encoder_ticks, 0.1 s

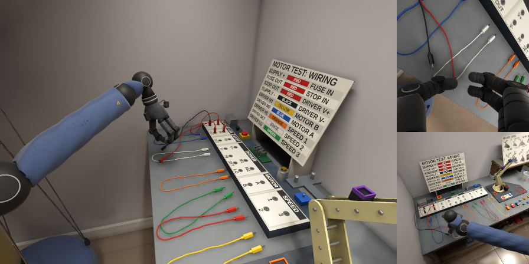R joints 18 16 -43 103 26 -104 75, 710 -89 88, 24 -19 -95, 47 -84 28, 19, tips 0 -22 159, 15 20 160, -15 20 160. Torso joints 933. Base. Camera 543 -840 538, 34 81 -47, 92 -39 0
2254,2230,1554,3225,2346,863,2905,19,0,-22,159,15,20,160,-15,20,160,933,0,0,2048

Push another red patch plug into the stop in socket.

2199,2149,1694,3193,2356,807,2772,19,0,-21,159,15,19,160,-15,20,160,934,0,0,2048
